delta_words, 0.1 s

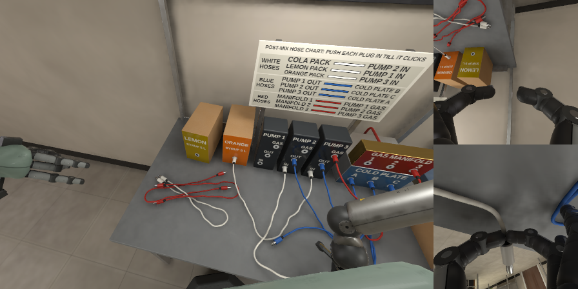R 414 718 43, 37 90 -21, 79 -19 58, 0, tips 0 -10 129, 23 78 145, 0 8 131, -23 77 145. L -439 406 308, 32 74 59, -88 1 47, 26, tips 0 23 129, 23 -102 129, 0 -21 130, -23 -103 129. Base. Camera 737, 0 74 67, 100 0 0

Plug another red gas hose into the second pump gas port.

R right 3 down 11 near 3 tipaway 2 ccw 2 tipleft 1 open 1t500520484m500469472 L right 0 tipaway 0 open 1t500500500i500500500m500500500r500501500 B500500500
